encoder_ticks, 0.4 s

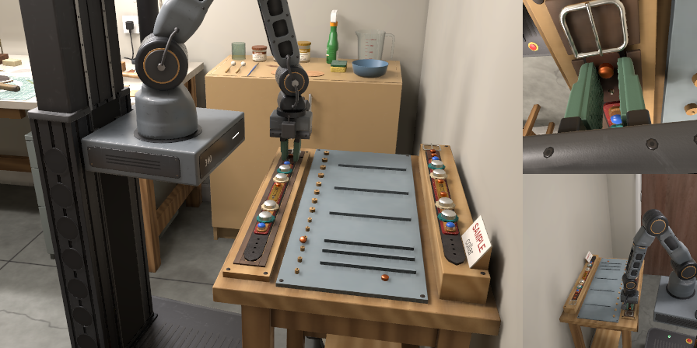R joints -25 26 139 1 15 108, 323 126 23, 0 0 -100, 99 12 0, 17. Torso joints 526. Base. Camera 654 -1089 528, -29 87 -41, 95 32 -1
1759,2343,3632,2054,2215,3275,17,526,0,0,2048

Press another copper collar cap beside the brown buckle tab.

1827,2293,3628,2054,2269,3207,24,526,0,0,2048
